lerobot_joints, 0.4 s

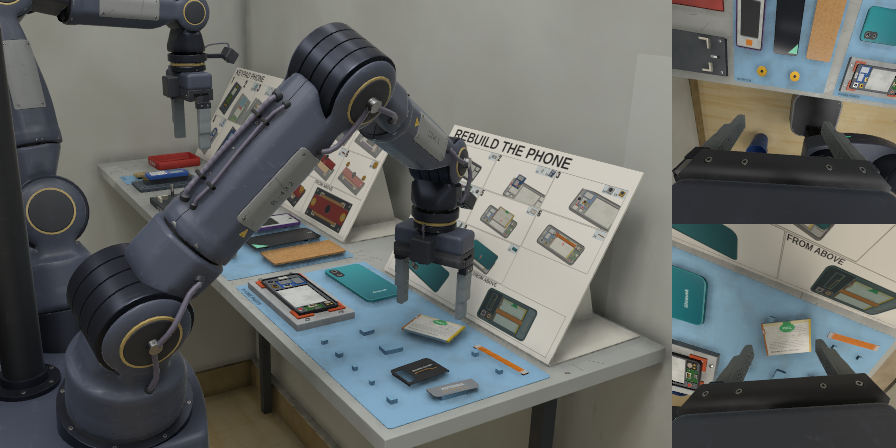R joints -4 42 10 84 -30 63 5, 533 -147 51, 0 0 -100, 38 -92 0, 89. L joints -5 -3 -11 96 -21 85 -5, 356 345 241, 0 0 -100, 0 -100 0, 110. Torso joints 508. Base. Camera -146 -949 515, 51 80 -31, 85 -53 0
{"right_j1.pos": -3.5, "right_j2.pos": 41.8, "right_j3.pos": 10.3, "right_j4.pos": 83.6, "right_j5.pos": -30.0, "right_j6.pos": 62.7, "right_j7.pos": 4.7, "right_grip.pos": 81, "left_j1.pos": -5.1, "left_j2.pos": -2.8, "left_j3.pos": -11.5, "left_j4.pos": 95.9, "left_j5.pos": -20.5, "left_j6.pos": 84.8, "left_j7.pos": -4.9, "left_grip.pos": 100, "t1.pos": 507.7, "forward.pos": 0.0, "left.pos": 0.0, "turn_left.pos": 0.0}

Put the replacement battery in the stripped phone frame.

{"right_j1.pos": -2.6, "right_j2.pos": 42.6, "right_j3.pos": 10.1, "right_j4.pos": 83.8, "right_j5.pos": -30.6, "right_j6.pos": 61.3, "right_j7.pos": 3.2, "right_grip.pos": 81, "left_j1.pos": -5.1, "left_j2.pos": -2.8, "left_j3.pos": -11.5, "left_j4.pos": 96.0, "left_j5.pos": -20.6, "left_j6.pos": 84.8, "left_j7.pos": -4.8, "left_grip.pos": 100, "t1.pos": 507.7, "forward.pos": 0.1, "left.pos": 0.2, "turn_left.pos": 0.0}
